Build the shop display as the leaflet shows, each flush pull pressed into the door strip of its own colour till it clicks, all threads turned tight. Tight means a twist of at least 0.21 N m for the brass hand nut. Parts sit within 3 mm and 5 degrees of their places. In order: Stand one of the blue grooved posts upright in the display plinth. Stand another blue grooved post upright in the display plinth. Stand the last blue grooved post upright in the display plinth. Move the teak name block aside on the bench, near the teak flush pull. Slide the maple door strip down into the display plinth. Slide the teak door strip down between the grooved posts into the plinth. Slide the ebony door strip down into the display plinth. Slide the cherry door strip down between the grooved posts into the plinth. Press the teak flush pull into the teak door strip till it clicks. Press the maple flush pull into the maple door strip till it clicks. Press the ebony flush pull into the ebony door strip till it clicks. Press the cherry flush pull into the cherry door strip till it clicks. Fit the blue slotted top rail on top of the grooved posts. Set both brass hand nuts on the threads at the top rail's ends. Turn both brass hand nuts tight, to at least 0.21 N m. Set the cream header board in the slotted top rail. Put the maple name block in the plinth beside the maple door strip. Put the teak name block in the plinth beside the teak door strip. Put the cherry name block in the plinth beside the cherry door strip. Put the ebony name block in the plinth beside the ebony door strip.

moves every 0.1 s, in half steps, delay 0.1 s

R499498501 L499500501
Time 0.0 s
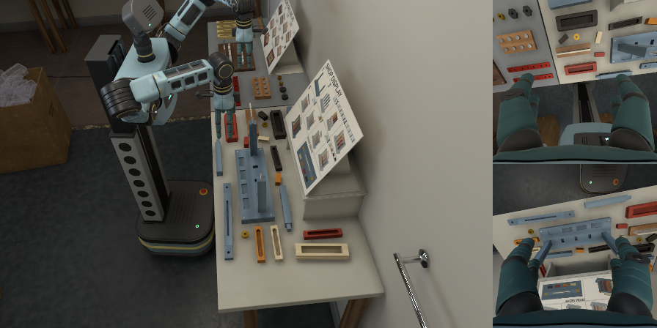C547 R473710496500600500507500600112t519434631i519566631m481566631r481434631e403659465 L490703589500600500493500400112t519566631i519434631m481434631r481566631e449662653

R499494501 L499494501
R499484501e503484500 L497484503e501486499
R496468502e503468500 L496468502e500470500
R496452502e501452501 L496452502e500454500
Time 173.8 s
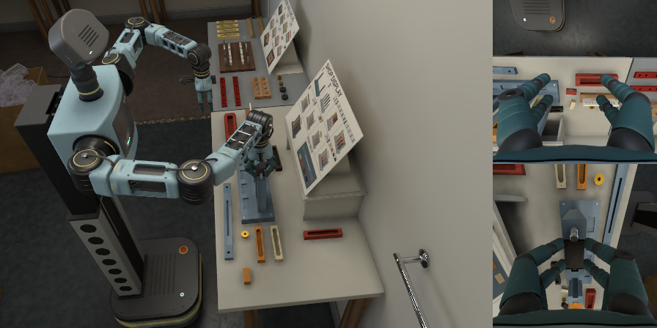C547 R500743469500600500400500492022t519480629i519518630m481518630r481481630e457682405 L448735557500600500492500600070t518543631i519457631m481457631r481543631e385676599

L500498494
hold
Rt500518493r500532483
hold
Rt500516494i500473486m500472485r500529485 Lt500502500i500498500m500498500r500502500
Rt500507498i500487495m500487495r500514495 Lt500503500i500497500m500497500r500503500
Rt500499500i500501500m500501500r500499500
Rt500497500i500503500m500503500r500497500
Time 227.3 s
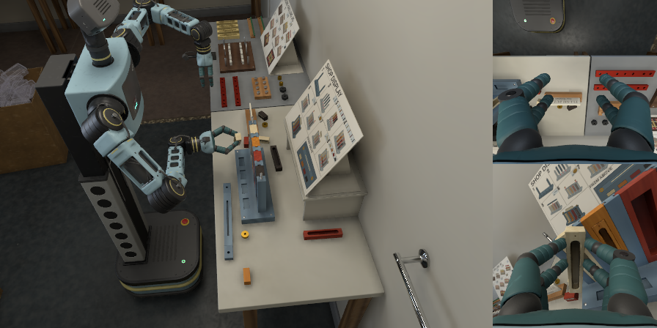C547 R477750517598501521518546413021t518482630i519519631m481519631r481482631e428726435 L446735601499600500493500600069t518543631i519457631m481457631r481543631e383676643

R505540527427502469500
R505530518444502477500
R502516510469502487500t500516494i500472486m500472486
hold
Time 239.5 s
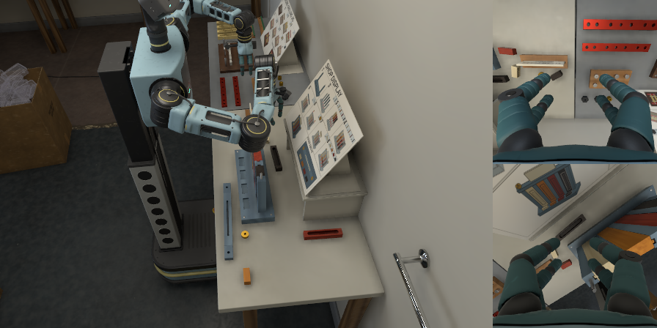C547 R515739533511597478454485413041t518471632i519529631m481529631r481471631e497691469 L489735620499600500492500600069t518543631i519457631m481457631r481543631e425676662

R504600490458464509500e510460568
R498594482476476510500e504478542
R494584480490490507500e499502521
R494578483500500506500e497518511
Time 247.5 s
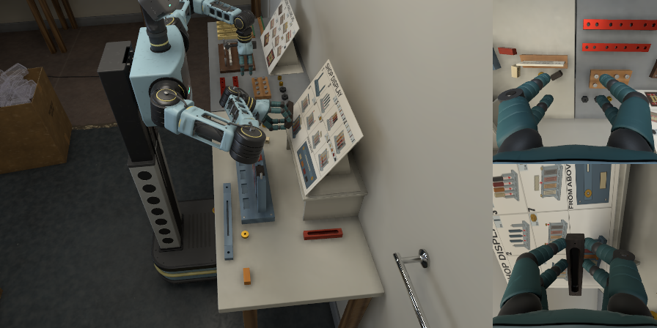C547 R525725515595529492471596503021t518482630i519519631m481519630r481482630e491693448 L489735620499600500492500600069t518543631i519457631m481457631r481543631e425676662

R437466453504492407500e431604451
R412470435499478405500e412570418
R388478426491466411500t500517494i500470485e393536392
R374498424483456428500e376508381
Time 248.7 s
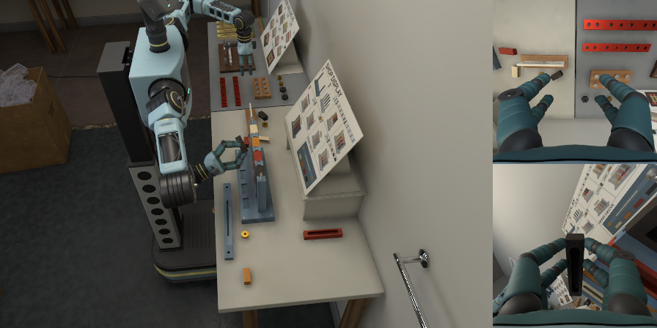C547 R481737482588476540544574449021t518482630i519519631m481519630r481482630e440693410 L489735620499600500492500600069t518543631i519457631m481457631r481543631e426676662

R491580434392528485500
R502566441401526480500
R507552449416522478500
R510536460433518480500
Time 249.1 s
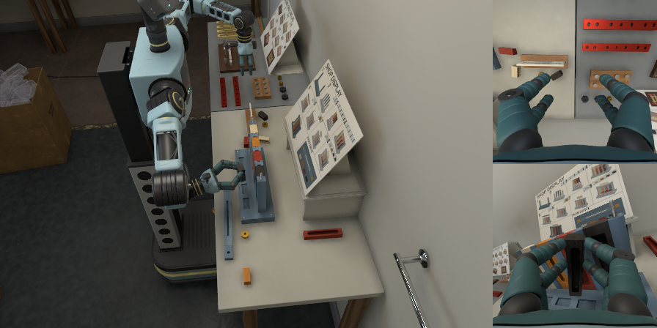C547 R481750471593491536537525410021t518482630i519519631m481519630r481482630e439693410 L489735620499600500492500600069t518543631i519457631m481457631r481543631e426676662

R509524473453514485500
R504512487474508492500
hold
hold
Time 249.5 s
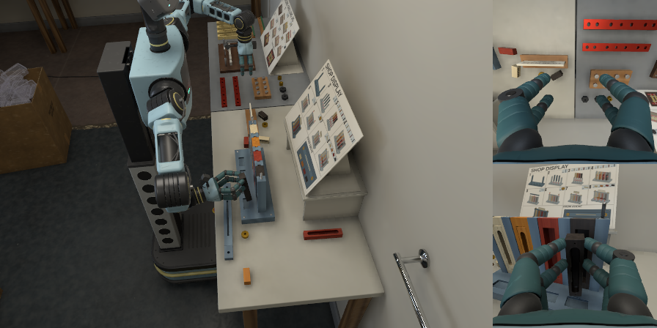C547 R482755467595492531531497405021t518482630i519519631m481519630r481482630e440695410 L489735620499600500492500600069t518543631i519457631m481457631r481543631e426676662

hold
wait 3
R503500500501502499500
R510500501501504499500
R517500502501506499500
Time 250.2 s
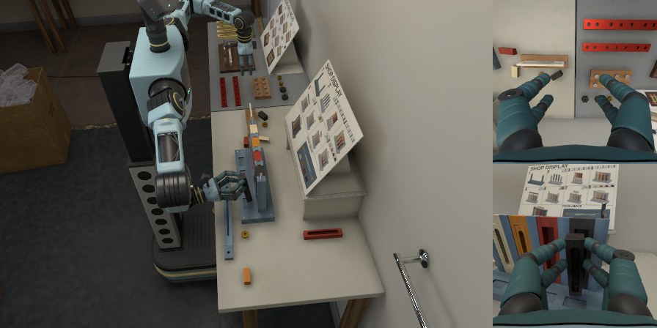C547 R484755467595491529529497404021t518482630i519519631m481519630r481482630e440695410 L489735620499600500492500600069t518543631i519457631m481457631r481543631e426676662

R520500502501508499500
R517498502
R514498500
R511498497500504500500
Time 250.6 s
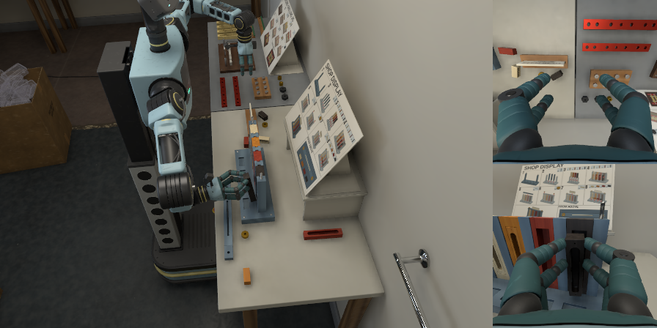C547 R487755467596491526526497404021t518482630i519519631m481519630r481482630e441696411 L489735620499600500492500600069t518543631i519457631m481457631r481543631e426676662

R507500496501510499500
R508500500503516500500
R509500505503522500500
R511502508501518501500e519524512
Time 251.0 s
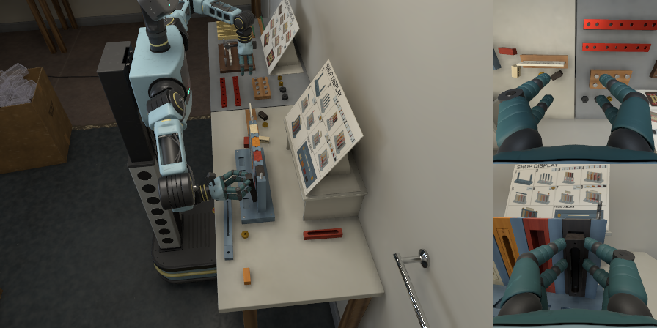C547 R489755467598490519519499402021t518482630i519519631m481519630r481482630e442699412 L489735620499600500492500600069t518543631i519457631m481457631r481543631e426676662

R510504507500514503500
R510504504500506506500
R509502503500502508500
R510500501500500511500
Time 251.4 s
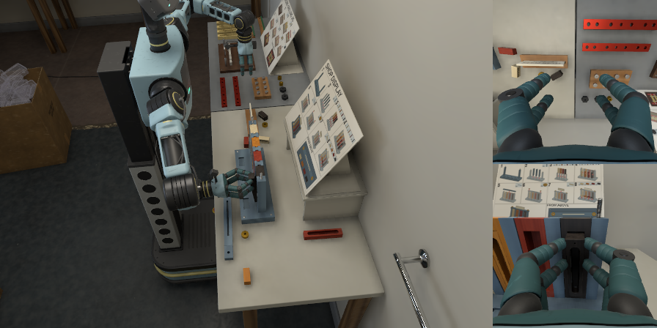C547 R491755467599493513513499401021t518482630i519519631m481519630r481482630e444700413 L489735620499600500492500600069t518543631i519457631m481457631r481543631e426676662

R510498501500500511500
R510496501
R508496500501500501500
R508496500500500497500
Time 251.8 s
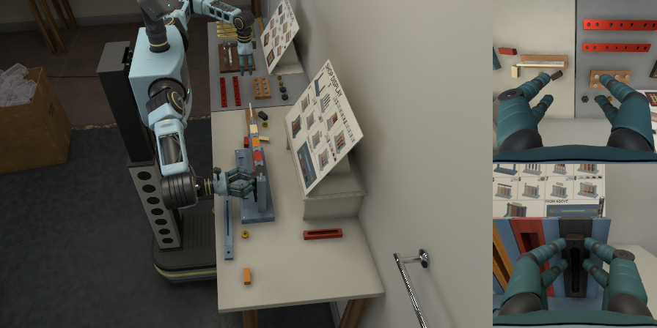C547 R492755468599498513513500401021t518482630i519519631m481519630r481482630e444698412 L489735620499600500492500600069t518543631i519457631m481457631r481543631e426676662

R507498501500500494500
R503498500500500494500
hold
hold
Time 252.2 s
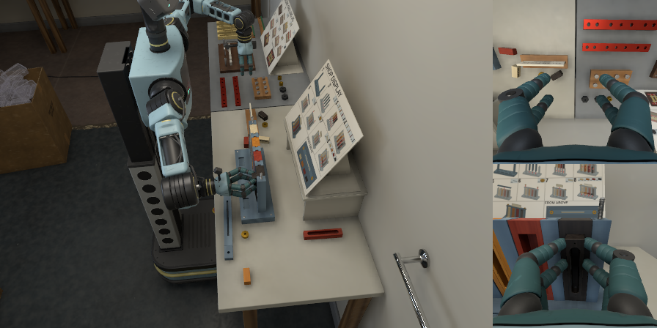C547 R493755467599495513512499401021t518482630i519519631m481518630r481482630e444699412 L489735620499600500492500600069t518543631i519457631m481457631r481543631e426676662

R501498501
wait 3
Rt500509498i500484494m500486495r500513496
Rt500501500i500501500m500501500r500501500
Rt500498500i500502500m500502500r500498500
Rt500496500i500504500m500504500r500496500
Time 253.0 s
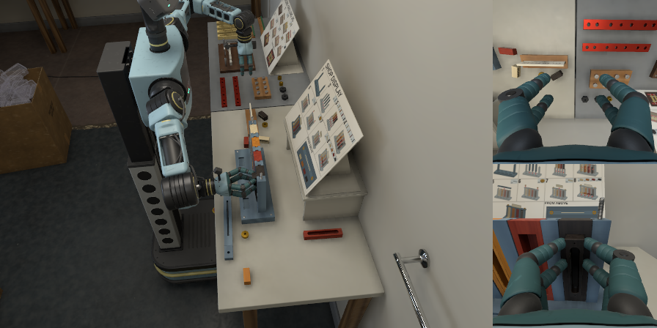C547 R493755468599495512512499401023t518480631i519520631m481519630r481480631e444699412 L489735620499600500492500600069t518543631i519457631m481457631r481543631e426676662

R503498500t500496499i500504499m500505500r500496499
Ri500503500
Rm500505501r500497500
Rt500499500i500502500m500505501
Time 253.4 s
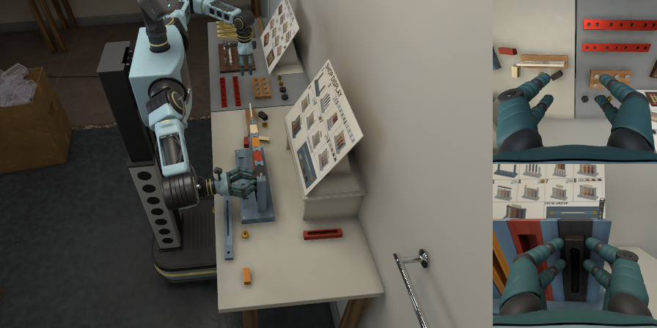C547 R493754468599495512512499401030t518476630i519523630m481521629r481477630e444699412 L489735620499600500492500600069t518543631i519457631m481457631r481543631e426676662

Ri500503500m500506501
hold
Ri500503501m500506502
Rm500506502
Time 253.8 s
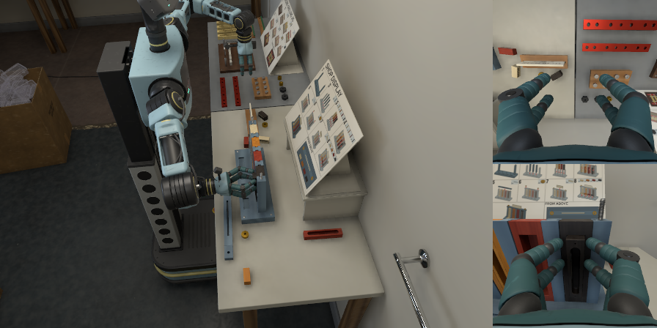C547 R493754468599495512512499401032t518476630i519524630m481522629r481476630e444699412 L489735620499600500492500600069t518543631i519457631m481457631r481543631e426676662

R499500499i500503501m500506502
R494500497m500507502
R484502496r500501500
R474502495
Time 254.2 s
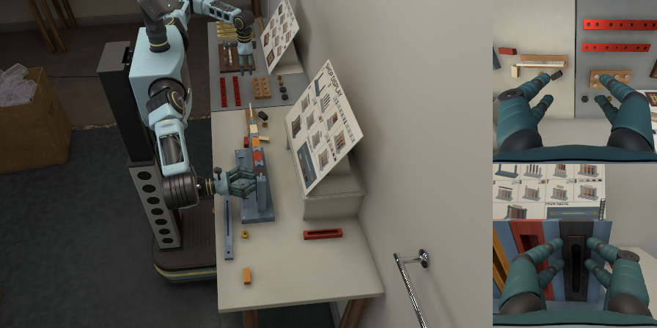C547 R492754468599495513513499401034t518476630i519525631m481524631r481475630e444699412 L489735620499600500492500600069t518543631i519457631m481457631r481543631e426676662

R472506495500500500500t500510501i500489500m500491501r500510501
R479512496500502503500m500488500r500510501
R489518500500504503500t500511501i500488500m500487500r500511501
R496522502500504506500t500505500i500495500m500493499r500505500
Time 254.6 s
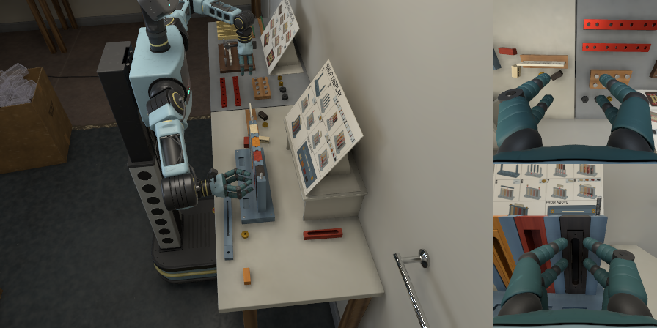C547 R489757467599496511511500401013t518486631i519515631m481516632r481485631e444700413 L489735620499600500492500600069t518543631i519457631m481457631r481543631e426676662

R499522501500504506500t500504500i500495500m500494500r500505500
R500522500500504506500t500504498i500494498m500493498r500506498
R501520499500506503500t500511495i500485493m500485493r500516493
R506516500500504503500t501500500i500499500m500498500r500501500
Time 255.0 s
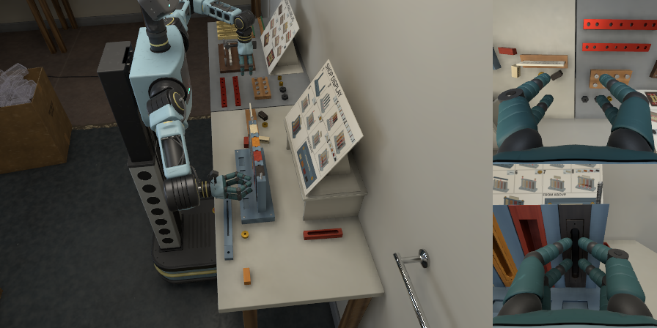C547 R489761467600499509509500400000t518493629i519507628m481507629r481494629e445703414 L489735620499600500492500600069t518543631i519457631m481457631r481543631e426676662

R513512501t500498501
R520506502t500496502
R526502502t500498501m500502501r500497501
R526500502
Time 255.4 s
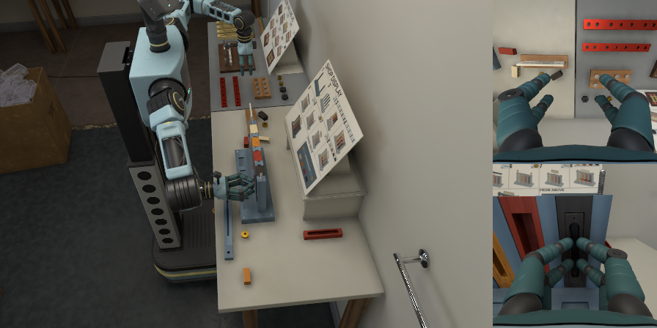C547 R492762467600500508508500400005t518489631i519511631m481510631r481490631e446704415 L489735620499600500492500600069t518543631i519457631m481457631r481543631e426676662

R524498501
R526498502
R531498502m500501501
R534500502r500499501
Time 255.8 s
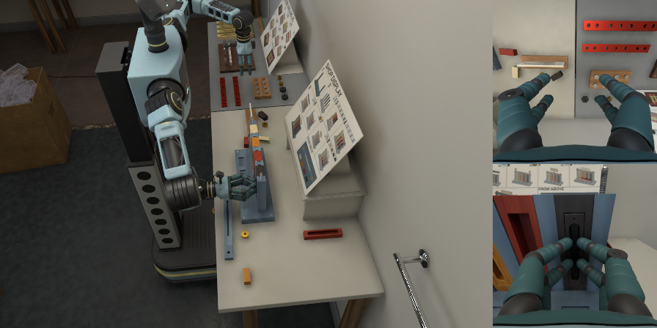C547 R494762468600500508508500400005t519489631i519511630m481510630r481489631e446704415 L488735620500600500492500600069t518543631i519457631m481457631r481543631e426676662

R533500501i500501501m500502501
hold
R533500501r500499501
Rm500503502
hold
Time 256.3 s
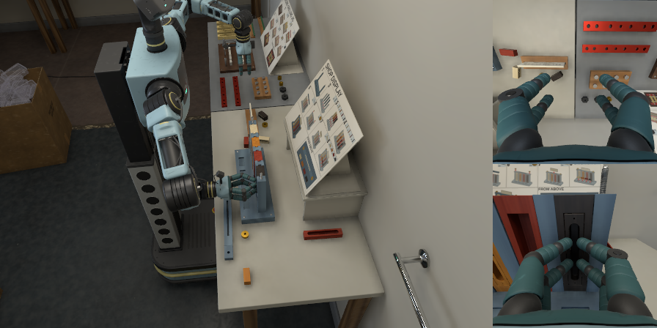C547 R494762468600500508508500400005t519489631i519510630m481510630r481489631e446704415 L487735620500600500492500600069t518543631i519457631m481457631r481543631e426676662

Ri500502502
R521500501t500491501i500510502m500512502r500490501
R499500499t500490501i500512502m500513502r500489501
R472500498t500483501i500519502m500521502r500482501
R443500496t500481500i500523501m500524501r500481500
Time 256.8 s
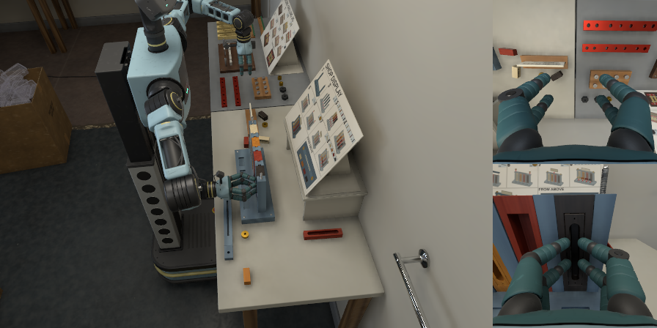C547 R492762468600500508508500400029t519477632i519522632m481523632r481478631e446704415 L489735620499600500491500600069t518543631i519457631m481457631r481543631e426676662

R419500486506504506500t500490500i500514500m500514500r500491500
R413504469517512514500t500499499i500502499m500502499r500498499
R434510445536524526500t500504500i500496499m500495499r500503500
R470520421555540536500m500494500
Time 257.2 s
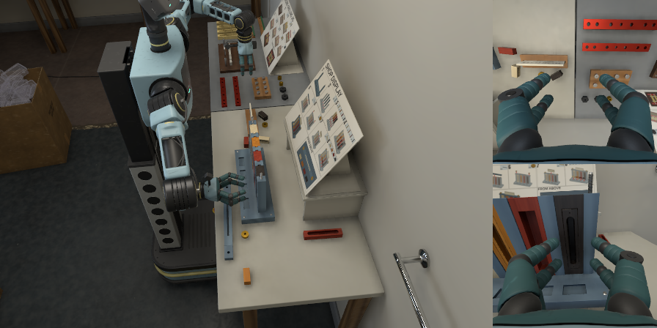C547 R480763463600507503502509400041t519472631i519529631m481530631r481472631e442702413 L489735620499600500492500600069t518543631i519457631m481457631r481543631e425676662

R512524404570554542500i500497500
R543526394579566542500t500501500
R564522395586574538500
R576518404588580532500
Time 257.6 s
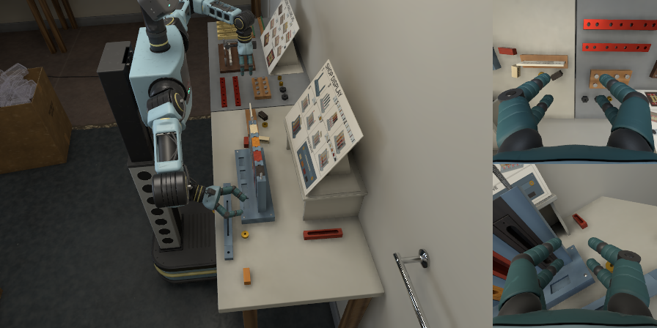C547 R485768445591536478463546419036t519474631i519526631m481526631r481474631e438690409 L489735620499600500492500600069t518543631i519457631m481457631r481543631e426676662

R585512418588582526500
R590506432588584521500
R594502443588584515500
R594500454584584511500
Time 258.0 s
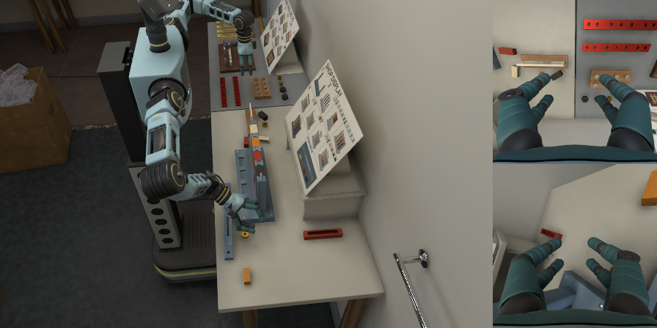C547 R500771431569563464428566479036t519474631i519526631m481526631r481474631e436680407 L489735620499600500492500600069t518543631i519457631m481457631r481543631e426676662

R594498463581586508500
R594496471577588507500
R596496478574592507500
R599498484572596508500
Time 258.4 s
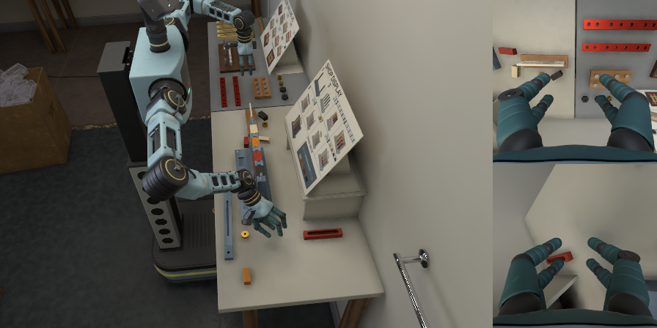C547 R516772425547582467433557547036t519474631i519526631m481526631r481474631e440681408 L489735620499600500492500600069t518543631i519457631m481457631r481543631e425676662

R600500491570598514500
R603500499568598518500
R602500515560590524500
R600500532552576527500e619548561
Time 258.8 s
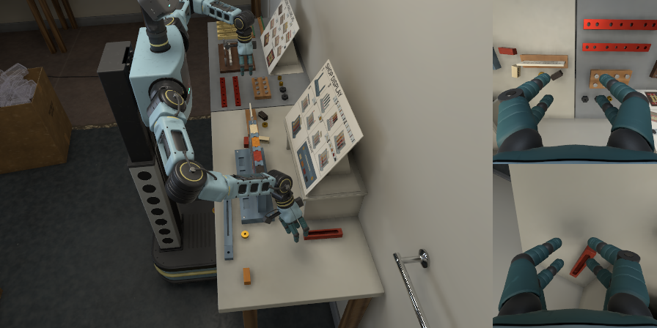C547 R534772425523596483471523593036t519474631i519526631m481526631r481474631e454689413 L489735620499600500492500600069t518543631i519457631m481457631r481543631e425676662

R589500543540556527500
R573496545529538522500
R549496536516522515500
hold
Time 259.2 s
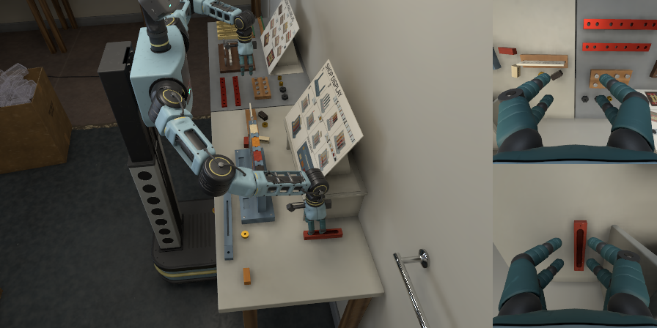C547 R548772433505600500497500600036t519474631i519526631m481526631r481474631e471695424 L489735620499600500492500600069t518543631i519457631m481457631r481543631e425676662

R507498507501502501500
hold
hold
hold
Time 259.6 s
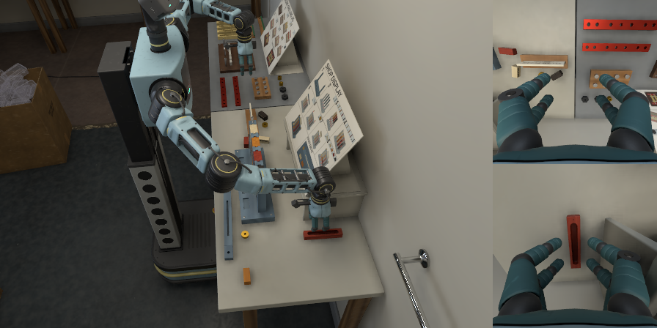C547 R549772434504600500498500600036t519474631i519526631m481526631r481474631e473696426 L489735620499600500492500600069t518543631i519457631m481457631r481543631e425676662

hold
R497500500
hold
hold
R480500498500498500500t500497500i500503500m500503500r500497500
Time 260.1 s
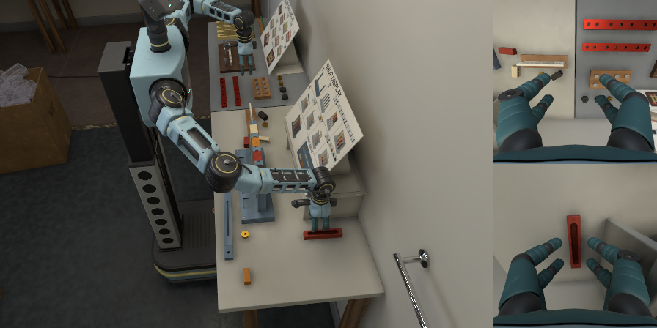C547 R549772434505600500498500600036t519474631i519526631m481526631r481474631e473696426 L489735620499600500492500600069t518543631i519457631m481457631r481543631e425676662

R467502496500494500500
R465516497
R473530496500496500500
R486544497500498500500
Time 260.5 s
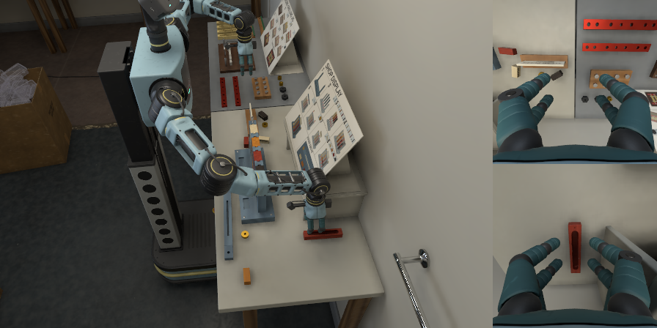C547 R544775433505600500495500600041t519471631i519529631m481528631r481472631e469696423 L489735620499600500492500600069t518543631i519457631m481457631r481543631e425676662

R494552500
R500554500
R501554501
R500544500
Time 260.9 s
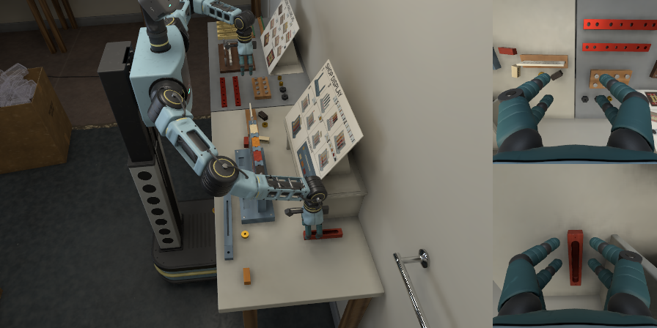C547 R544784433504600500494500600041t519471631i519529631m481529631r481471631e471700426 L489735620499600500492500600069t518543631i519457631m481457631r481543631e425676662

R499532501
R499516501
R499506501
hold
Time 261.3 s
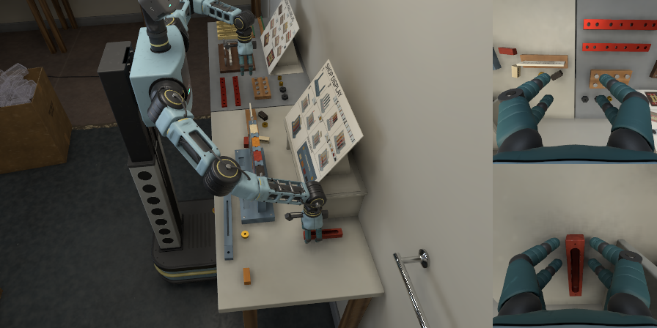C547 R544789433504600500494500600041t519471631i519529631m481529631r481471631e472702427 L489735620499600500492500600069t518543631i519457631m481457631r481543631e425676662

Rt500506500i500494500m500494500r500506500
Rt500503500i500497500m500497500r500503500
Rt500508498i500487497m500487497r500512497
Rt500505500i500495500m500494500r500505500
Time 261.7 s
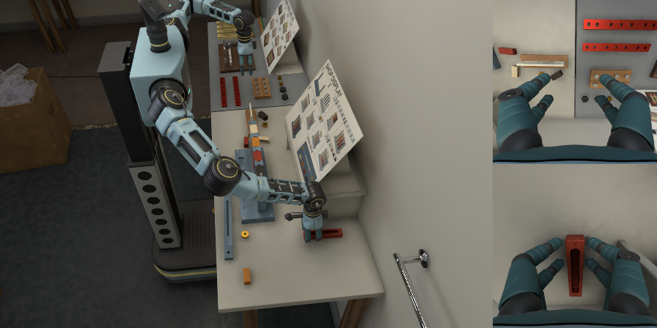C547 R544789433505600500495500600029t519477630i519522630m481522630r481478630e472702427 L489735620499600500492500600069t518543631i519457631m481457631r481543631e425676662

Ri500495500m500495500
Rt500503501i500497501m500502501r500497501
Rt500504499i500492498m500492498r500507498
Rt500511496i500482493m500481493r500518494
Rt500517492i500473487m500472487r500528488
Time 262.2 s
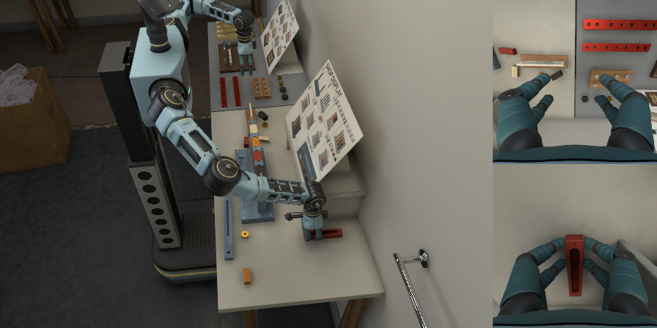C547 R544789433505600500495500600023t519480631i519519631m481520631r481479630e472702427 L489735620499600500492500600069t518543631i519457631m481457631r481543631e425676662

hold
hold
Rr500525489
hold
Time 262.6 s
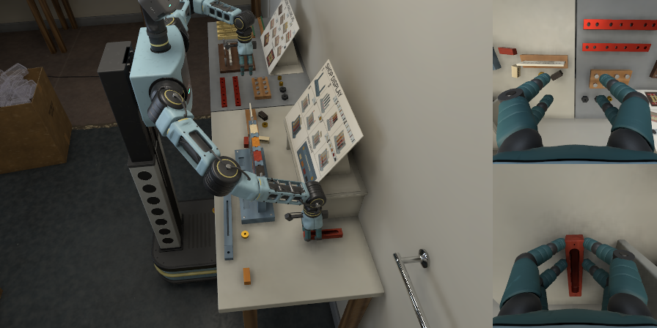C547 R544789433505600500495500600021t519481630i519518630m481518630r481481630e472702427 L489735620499600500492500600069t518543631i519457631m481457631r481543631e425676662

Rt500515494
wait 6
R497476500
R496454502
R494434497
R490430493499500499500
R480432475490496493500
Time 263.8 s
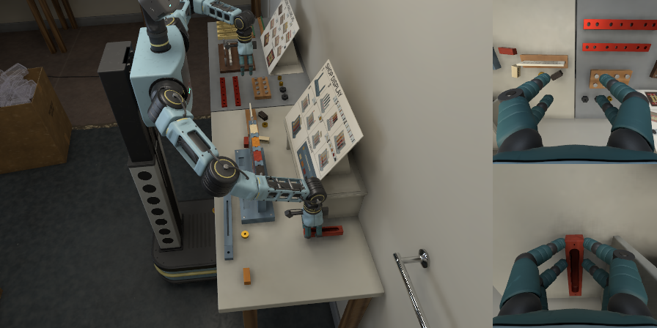C547 R544781433505600500495500600021t519481630i519518630m481518630r481481630e469698423 L489735620499600500492500600069t518543631i519457631m481457631r481543631e425676662

R467436457479490488500
R451442450461466482500
R437448453447442480500
R429456468435422482500
